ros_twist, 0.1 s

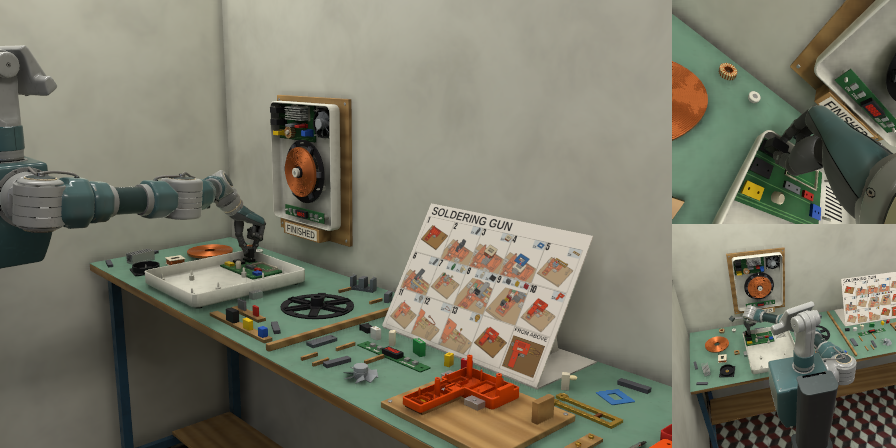R 722 128 55, -1 -1 -100, 100 0 -1, 3, tips 15 35 124, 16 60 125, 6 45 64, -10 43 57, -22 41 51. Base. Camera -387 -1692 605, 60 77 -22, 79 -62 -1

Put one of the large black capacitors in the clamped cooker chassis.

twist: {linear: {x: -0.001, y: -0.002, z: -0.004}, angular: {x: 0.00, y: 0.00, z: 0.00}}
gripper: {position: 0.000}
thumb: {thumb_x: 0.000, thumb_y: 0.000, thumb_z: 0.000}
index: {index_x: 0.000, index_y: 0.000, index_z: 0.000}
middle: {middle_x: 0.000, middle_y: 0.000, middle_z: 0.000}
ring: {ring_x: 0.001, ring_y: -0.001, ring_z: -0.013}
little: {little_x: 0.000, little_y: 0.000, little_z: 0.000}
cmd_vel: {linear: {x: 0.000, y: 0.000}, angular: {z: 0.00}}
